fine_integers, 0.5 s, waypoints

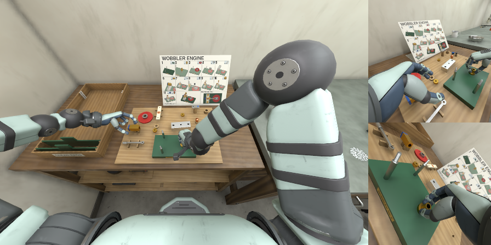R 410 7 55, 5 8 -100, 94 34 8, 10, tips 13 25 105, 20 47 105, 5 47 104, -8 36 48. L 444 242 143, -25 -67 -70, -94 35 0, 50, tips 13 -8 105, 20 -70 106, 5 -70 105, -8 -34 56. Base. Head 0 53. Camera 124 2 596, 61 0 -79, 0 -100 0
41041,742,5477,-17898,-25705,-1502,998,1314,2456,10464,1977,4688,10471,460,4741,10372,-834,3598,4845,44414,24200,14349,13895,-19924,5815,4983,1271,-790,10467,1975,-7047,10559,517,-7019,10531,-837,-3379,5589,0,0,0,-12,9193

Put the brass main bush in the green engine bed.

41119,820,3984,-17789,-25510,-1044,0,1341,3416,10272,1911,4672,10424,467,4581,10395,-833,3603,4839,44501,24187,14334,13892,-19911,5803,5012,1284,-765,10466,1970,-7084,10553,512,-7017,10582,-837,-3451,5542,0,3,-2,-15,9193
